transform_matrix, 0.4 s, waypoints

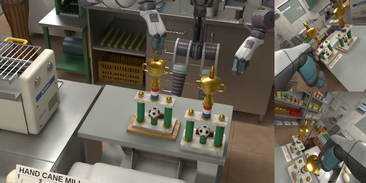R 721 -82 423, 1 -1 -100, 86 51 0, 5, tips 21 39 153, 24 73 155, 9 56 79. L 577 271 286, 0 0 -100, -94 34 0, 28, tips 24 -24 134, 25 -92 135, 9 -54 93. Base. Camera 2157 236 1273, -78 -22 -58, -27 96 0
right matrix: -0.511 0.859 0.005 0.721 0.859 0.511 -0.008 -0.082 -0.010 0.000 -1.000 0.423; gripper: 0.005; thumb: 0.021 0.039 0.153; index: 0.024 0.073 0.155; middle: 0.009 0.056 0.079
left matrix: -0.340 -0.940 -0.001 0.577 -0.940 0.340 0.001 0.271 0.000 0.001 -1.000 0.286; gripper: 0.028; thumb: 0.024 -0.024 0.134; index: 0.025 -0.092 0.135; middle: 0.009 -0.054 0.093
base: 0.000 0.000 0.000

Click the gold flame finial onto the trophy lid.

right matrix: -0.511 0.859 0.006 0.721 0.859 0.511 -0.008 -0.082 -0.010 0.001 -1.000 0.426; gripper: 0.000; thumb: 0.020 0.039 0.153; index: 0.024 0.074 0.155
left matrix: -0.340 -0.940 -0.003 0.577 -0.940 0.340 0.001 0.271 0.000 0.003 -1.000 0.285; index: 0.024 -0.092 0.135; middle: 0.009 -0.054 0.092
